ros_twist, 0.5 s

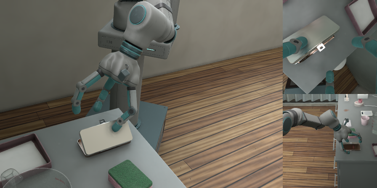R 719 109 72, 43 -31 -85, -30 -94 18, 109, tips 0 -65 179, 55 32 179, -55 32 179. Camera 1326 339 573, -82 -15 -55, -24 97 9

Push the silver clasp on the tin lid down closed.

twist: {linear: {x: 0.049, y: 0.019, z: -0.023}, angular: {x: -0.10, y: 0.08, z: -0.03}}
gripper: {position: 0.109}
thumb: {thumb_x: 0.000, thumb_y: 0.000, thumb_z: 0.000}
index: {index_x: 0.000, index_y: 0.000, index_z: 0.000}
middle: {middle_x: 0.000, middle_y: 0.000, middle_z: 0.000}
